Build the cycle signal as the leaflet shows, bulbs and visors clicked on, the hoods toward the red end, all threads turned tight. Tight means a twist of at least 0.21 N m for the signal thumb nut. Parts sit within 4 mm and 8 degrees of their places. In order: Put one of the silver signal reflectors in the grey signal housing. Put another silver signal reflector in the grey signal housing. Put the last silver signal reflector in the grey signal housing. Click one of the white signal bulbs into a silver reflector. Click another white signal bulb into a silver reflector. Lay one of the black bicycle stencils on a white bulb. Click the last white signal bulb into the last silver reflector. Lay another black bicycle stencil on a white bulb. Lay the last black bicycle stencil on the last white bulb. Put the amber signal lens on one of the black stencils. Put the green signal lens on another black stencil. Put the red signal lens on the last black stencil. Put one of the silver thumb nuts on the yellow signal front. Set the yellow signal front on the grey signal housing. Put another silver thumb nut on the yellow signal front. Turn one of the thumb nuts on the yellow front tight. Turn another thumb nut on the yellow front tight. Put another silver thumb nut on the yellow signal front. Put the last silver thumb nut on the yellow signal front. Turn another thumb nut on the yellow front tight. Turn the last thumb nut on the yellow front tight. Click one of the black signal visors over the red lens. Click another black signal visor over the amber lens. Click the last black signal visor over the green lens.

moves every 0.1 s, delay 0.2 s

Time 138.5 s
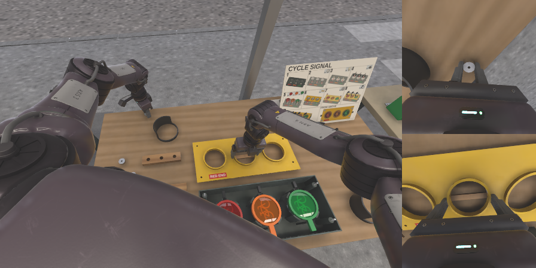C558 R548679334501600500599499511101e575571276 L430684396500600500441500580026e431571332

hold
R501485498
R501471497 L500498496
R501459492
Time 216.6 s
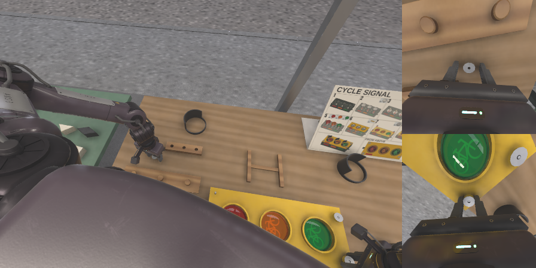C558 R606661238500600500577500564026e616551176 L447685336500600500409500542050e398561317

hold
hold
hold
L500500499500500500492
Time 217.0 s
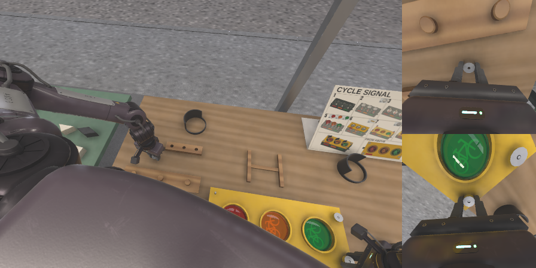C558 R606661238500600500577500564026e616551176 L447685336500600500409500542026e398561317

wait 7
L499500500
hold
hold
L507491494500503500500
L517482488500507500500
L528478481500511500500
L536478475500513500500
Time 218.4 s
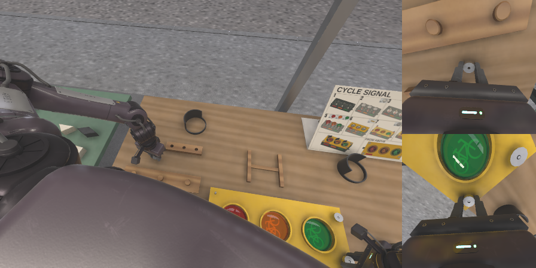C558 R606661238500600500577500564026e616551176 L450681333500600500412500547026e398560317

L540479472500515500500e517502516
L541480471500515500500e523503520
L541479472500515500500
L540479472499515500500
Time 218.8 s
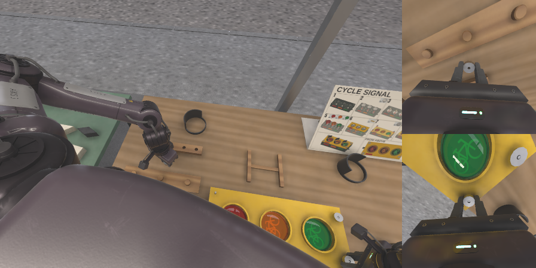C558 R606661238500600500577500564026e616551176 L468671321500600500424499565026e405561323

L540480471500515500500
L541480472500515500500e546506523
L541480472500515500500e553504521
L541480471500515500500e559498519
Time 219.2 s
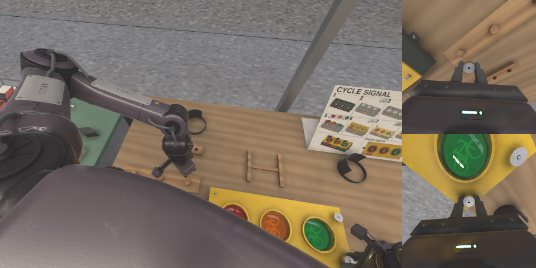C558 R606661238500600500577500564026e616551176 L486662308500600500441500581026e422564332

L541479471499515500500e566484517
L539479472499515500500e570472511
L535482474500514500500e564472504
L530485478500512500500e550479499
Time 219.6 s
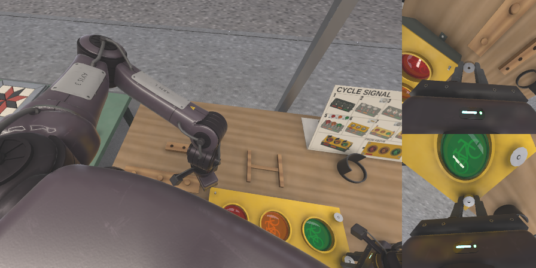C558 R606661238500600500577500564026e615551176 L504653296500600500462500592026e451558339

L517490486500507500500e528489498
Le509496499
L499500500
hold
